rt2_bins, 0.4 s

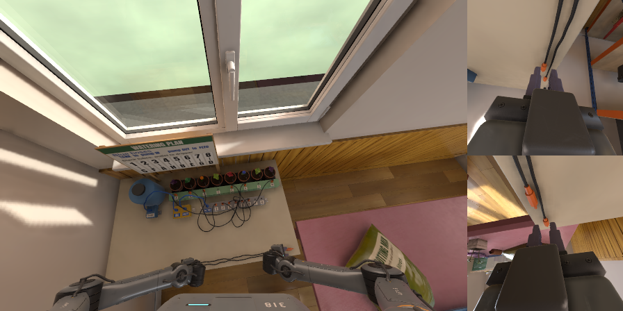R 86 -272 50, 7 -54 -84, 99 13 0, 20. L 14 268 50, -7 54 -84, -99 -13 0, 20. Base. Head 0 66. Camera 219 0 1016, 41 0 -91, 0 -100 0

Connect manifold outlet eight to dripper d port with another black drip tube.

0 128 126 127 126 127 128 199 128 132 126 133 128 128 203 128 128 128 128 128
